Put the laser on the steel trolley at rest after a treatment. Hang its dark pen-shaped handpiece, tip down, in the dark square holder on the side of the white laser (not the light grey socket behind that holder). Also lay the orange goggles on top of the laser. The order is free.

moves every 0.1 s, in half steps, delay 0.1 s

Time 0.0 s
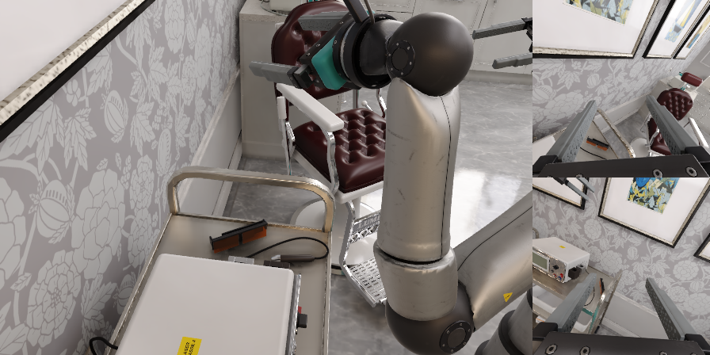C539 R606584454402517488484475596080e690634444 L505558389450531581569457558080e545603320

hold
L498508503498498499500
L495522507498496496497
L490548518497490493500
L483574527492484490497
L480598535490480486500
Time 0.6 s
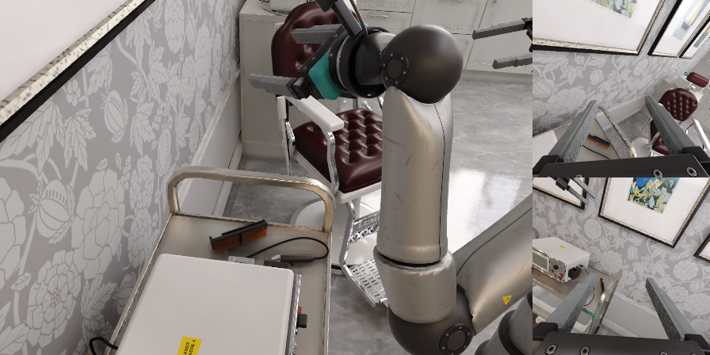C539 R606584454402517488484475596080e690634444 L504565391447534578564455563074e546605320

L477614540490478483500
L476620542490476483500
L476622542490474483495
L477622540488474482500
L477622540488474482497
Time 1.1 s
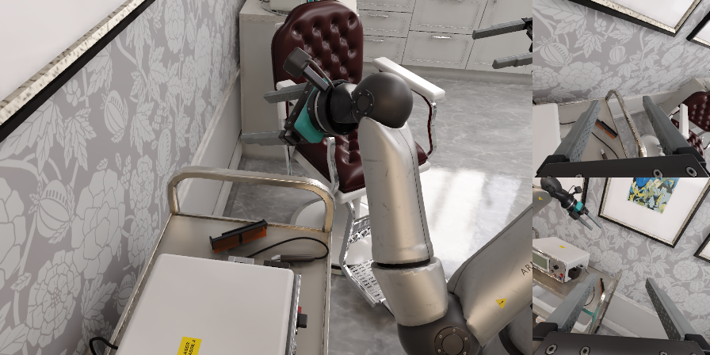C539 R606584454402517488484475596080e690634444 L497599403438551559538454580069e551615322

L477622540490474483500
L478622541490476483497
L478620541490476483500
L480620539488476482500
L481620541488476482500e500522566
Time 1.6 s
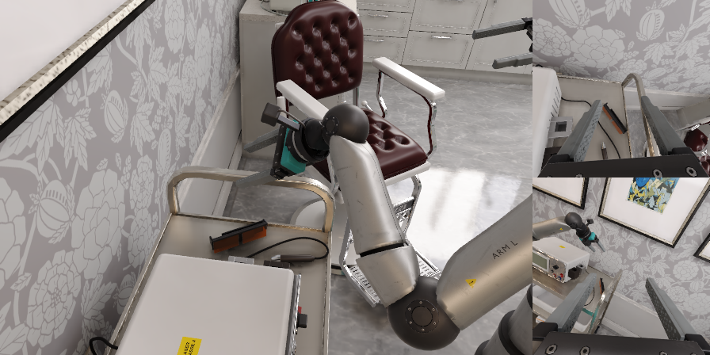C539 R606584454402517488484475596080e690634444 L491631415436567539511458590063e552622335

L481620541490474483495e485500556
L480620539490474483500e480488557
L479618537490474483500e480484567
L482610536491476484500e485484573
L484600533491478484497e494488579
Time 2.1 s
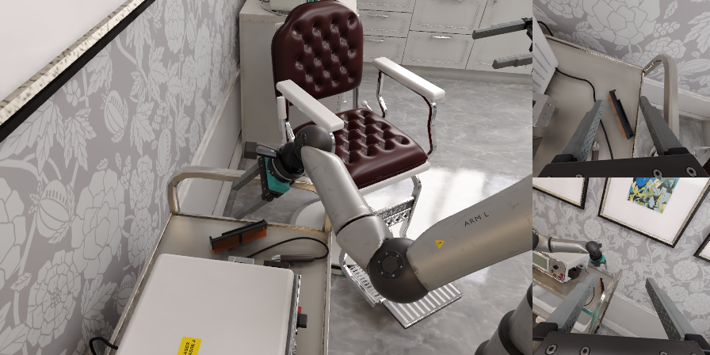C539 R606584454402517488484475596080e690634444 L486663426441579517484468593058e548620353

L487578525494484488500e498490569
L493552517497490490500e497488547
L497526508499494494500e497488525
L499508502
hold
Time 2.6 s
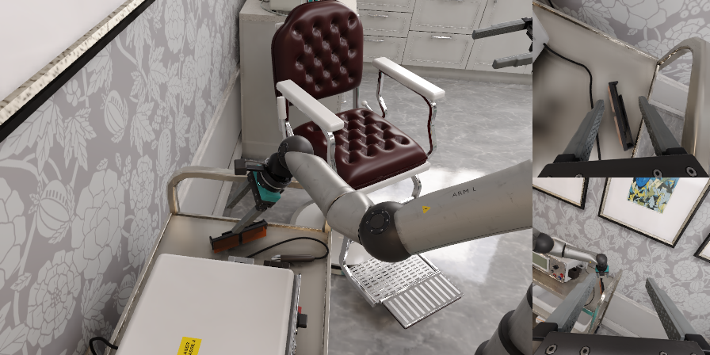C539 R606584454402517488484475596080e690634444 L484676430445583509474473593055e548618365

hold
L500510503
L501524506500498500500e500498510
L500540507e500494517
L498550506500498500497e501494523
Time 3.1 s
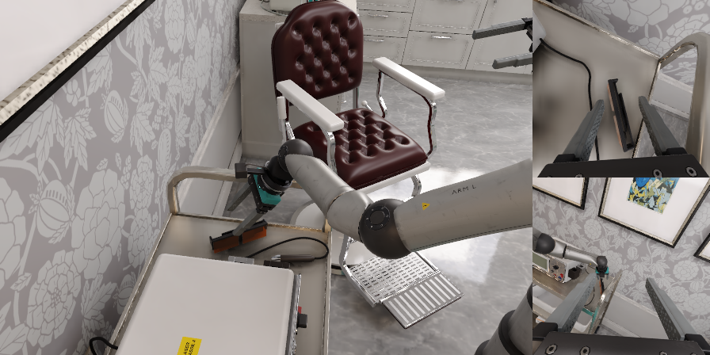C539 R606584454402517488484475596080e690634444 L484680431445583509473473592055e548617367

L496554502e503496524
L496550499e506498523
L497538498e506498519
L497526498e505498513
L498514499e503500507
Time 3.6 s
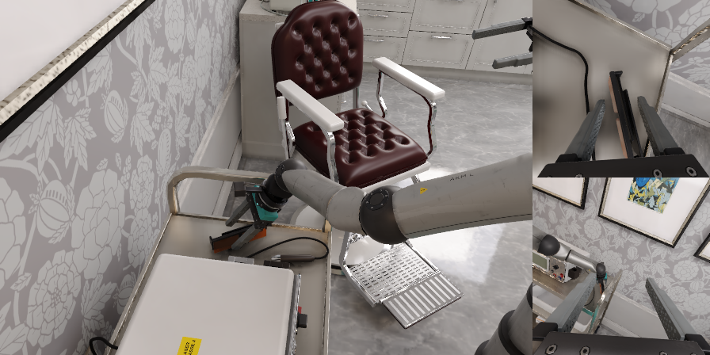C539 R606584454402517488484475596080e690634444 L484692431445583508472473592052e549617373

Le500500503
hold
L500500500502498501460
L500500500500498500460
L500500500500500500460
L498500499500500500460
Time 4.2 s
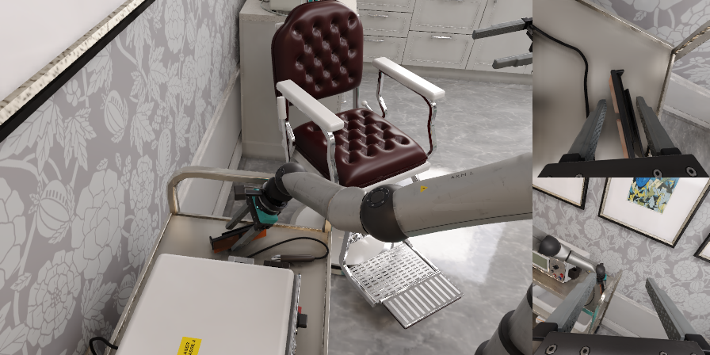C539 R606584454402517488484475596080e690634444 L483693431445583508472473592038e549617373

L500500497500500500466
hold
hold
hold
L499488502
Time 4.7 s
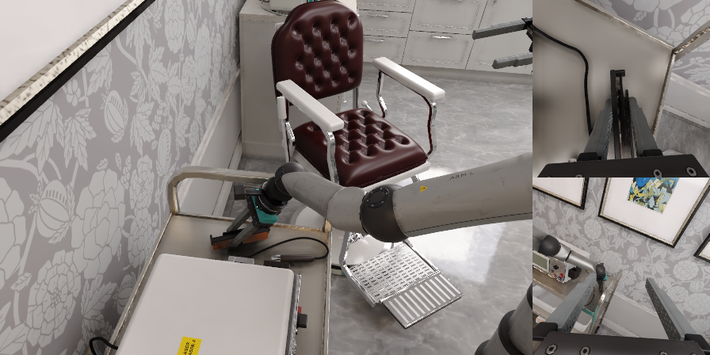C539 R606584454402517488484475596080e690634444 L483693431445583508472472592024e549617373

L499470502e480480483
L498440499e463462469
L499418492498502499500e459456457
L501400481494504498500
L503390471490506498500
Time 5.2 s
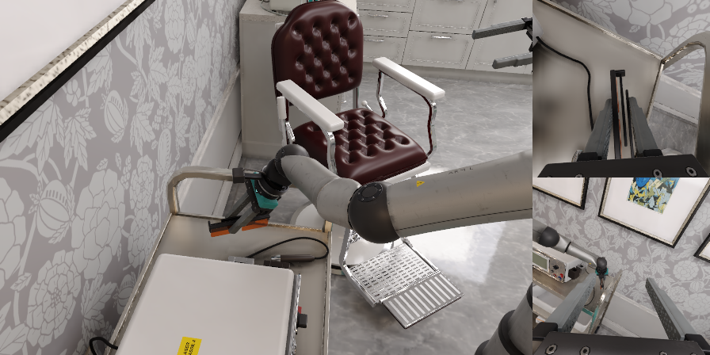C539 R606584454402517488484475596080e690634444 L483676429445583508474474593024e541608364

L504384463486506495500
L503382458486508495500
L502388448486508495500
L500398434486508495500
L496420414488508496500
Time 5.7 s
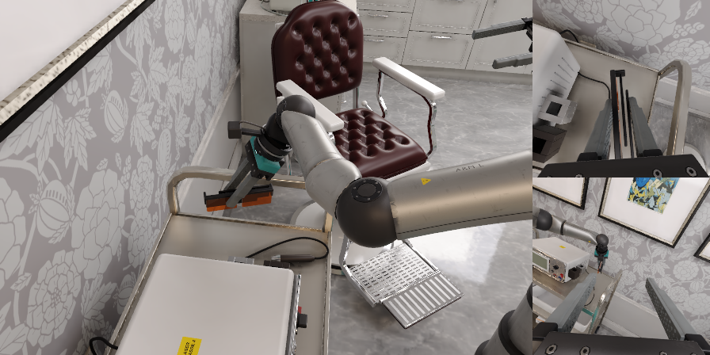C539 R606584454402517488484475596080e690634444 L484646416448585501480486597024e534595350

L493444395488506496500
L492470382490506498500
L490486378492506497500
L491492377492504497500
L491496381491504499500
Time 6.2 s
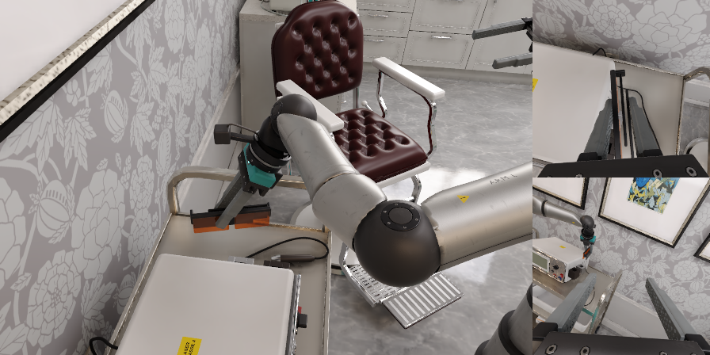C539 R606584454402517488484475596080e690634444 L482638385450586496485496599024e537583324

L492510397493504500500
L493524419494502498500
L496534453
L499538484
L500532497
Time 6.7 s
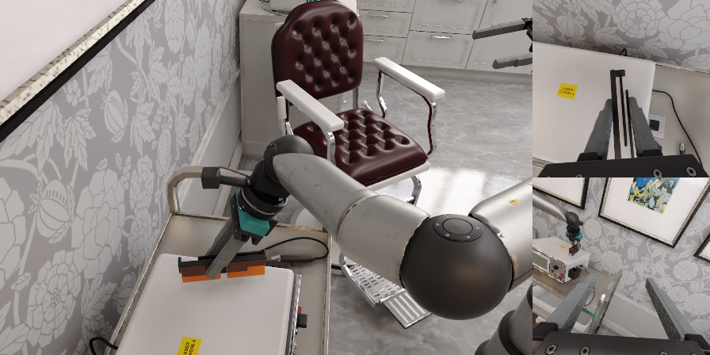C539 R606584454402517488484475596080e690634444 L480645367451587493487500599024e542576314

L500522500
L500510500
L500502500500502500500
L500500500
hold
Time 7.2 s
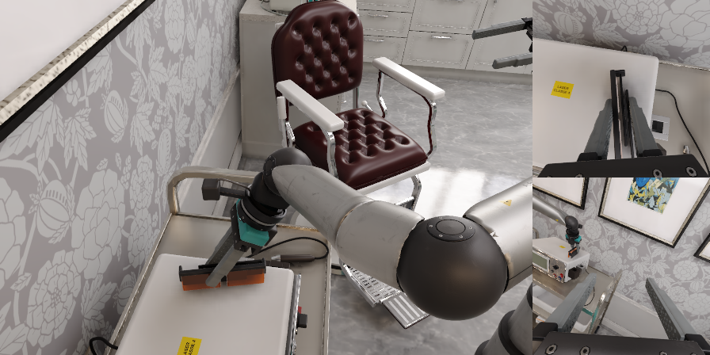C539 R606584454402517488484475596080e690634444 L480648367451587494487500599024e542577314

hold
L500502500
L500506500500500500520
hold
hold
hold
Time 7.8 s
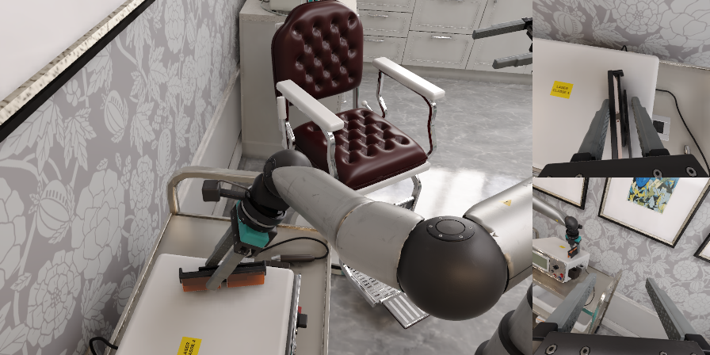C539 R606584454402517488484475596080e690634444 L480649367451587494487500599042e542577314

hold
hold
L502498501
L504486501
L509470501
L516446501
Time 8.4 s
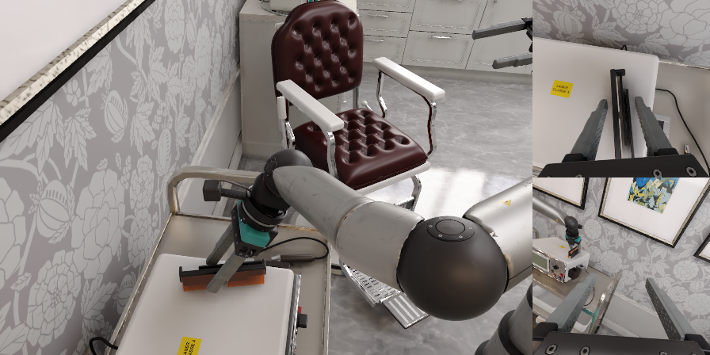C539 R606584454402517488484475596080e690634444 L481647367451587494487500599044e542576313

L522432503500500500503
L519440504
L513460502
L506482502
hold
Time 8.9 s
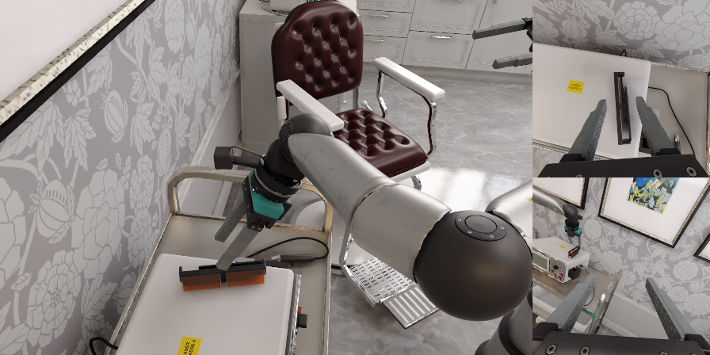C539 R606584454402517488484475596080e690634444 L485633368450587494488500599047e544572311

L500500500
hold
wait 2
L508502513500500503500
L519504528499500504500
L540506555500502507500
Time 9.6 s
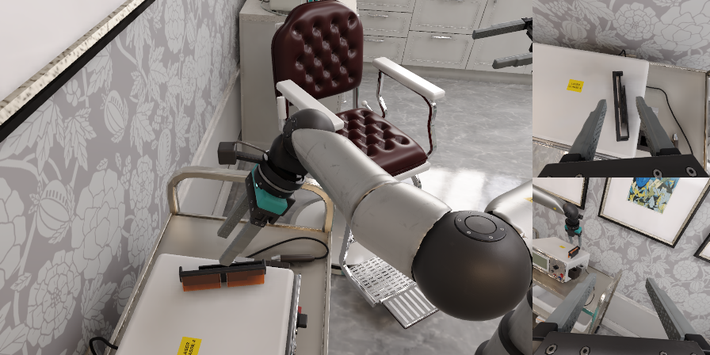C539 R606584454402517488484475596080e690634444 L487633371449586494488500599047e543573312

L556510576499504512500
L569516593497504515500
L574520601497504515500
L575534602499504516500e477578596
L573550595497506518500
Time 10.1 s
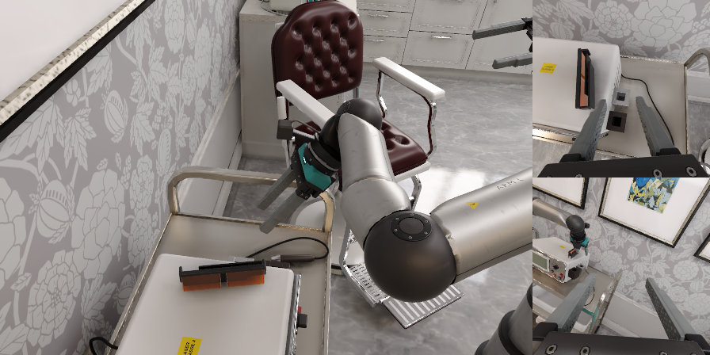C539 R606584454402517488484475596080e690634444 L505638394438578495491499600047e536590330

L565568585497506518500
L559588573497506518500e506558592
L550604557497506518500e508536586
L539608545500506517500e511528581
L532610535500504514500e515524576
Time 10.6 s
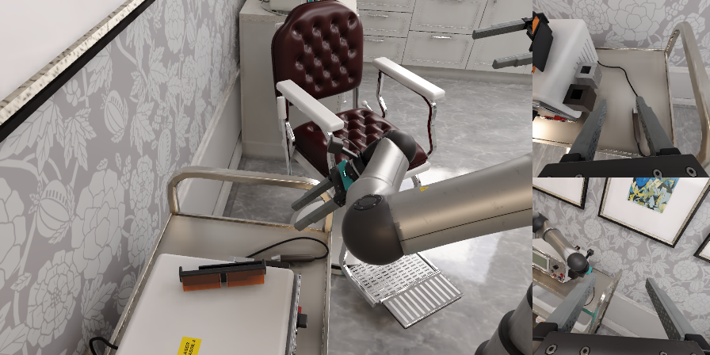C539 R606584454402517488484475596080e690634444 L520662413426567497496500600047e538604354

L526600526499504512500e518518576
L517572517500504507500e514510556
L510544510499502504500e510508534
L505520503e506504516
hold
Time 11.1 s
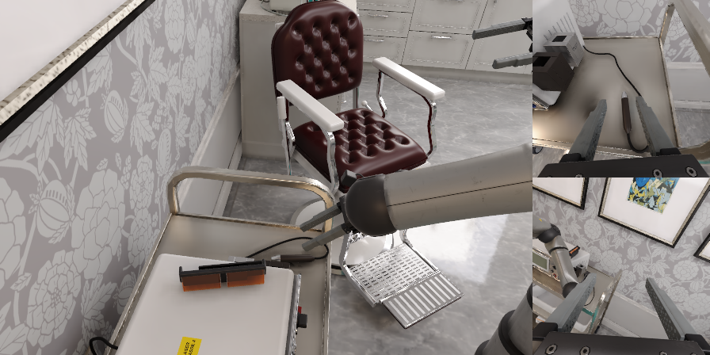C539 R606584454402517488484475596080e690634444 L525679417421561499499500600047e541608368

hold
hold
L502512501500500500485e501500508
L502528504e507500522
L501548506e513504534
L500558507500498500500e520516534
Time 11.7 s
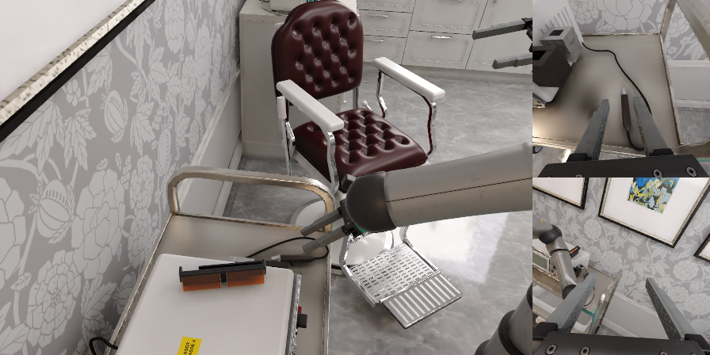C539 R606584454402517488484475596080e690634444 L525683417421561499498500600032e543608372

L500558503e523526523
L502548501e521526512
L500538500e517520507
L500528500
L500516500
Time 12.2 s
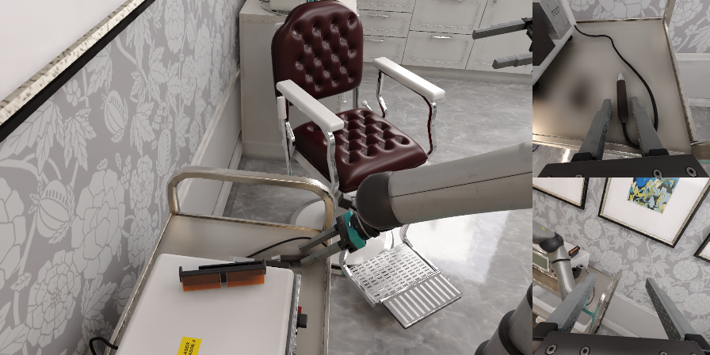C539 R606584454402517488484475596080e690634444 L525696418421561498497501600032e548614376

L500506500
L500502500500500500468
hold
hold
L501502498501500498500
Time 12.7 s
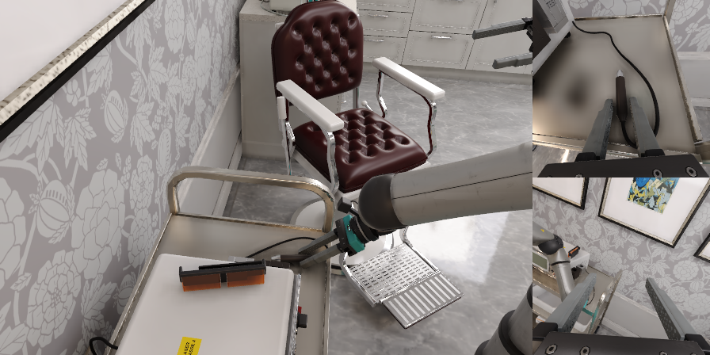C539 R606584454402517488484475596080e690634444 L525697418421561498497500600018e548614376

hold
hold
hold
hold
L502488501499500494500
L500470500499500487500
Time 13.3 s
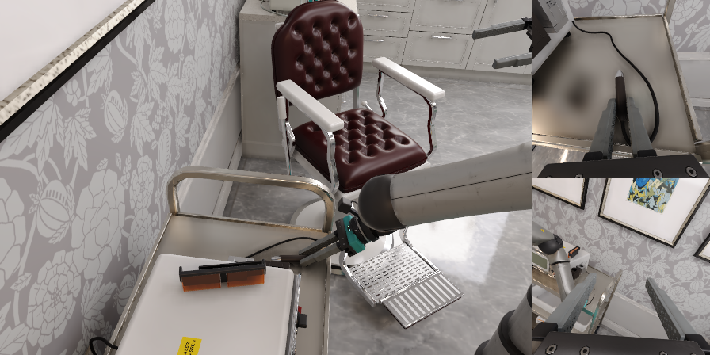C539 R606584454402517488484475596080e690634444 L525697418422562498498500600016e548613375

L495442497498500474500
L494422491499504460500
L491412489498508447500
L489412485495512441500
L487412484495514438500e469414419
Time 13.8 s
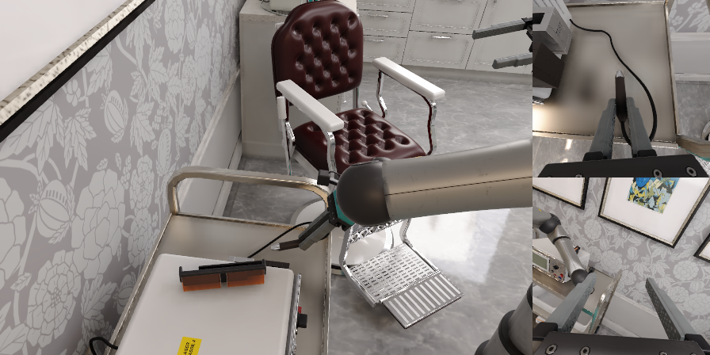C539 R606584454402517488484475596080e690634444 L523677415451587499504503600016e534594358

L485414482496514436500e482426436
L484416481493516437500
L483420479491520440500
L483430471489526443500
L481438465487534449500
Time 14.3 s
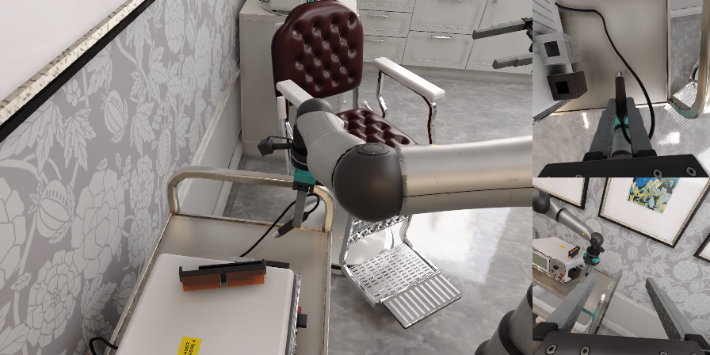C539 R606584454402517488484475596080e690634444 L519656409504600494523505597016e532580348

L483450459485542455500
L483462454482548460500
L483474451481554467500
L481480450482556473500
L481488447481558479500
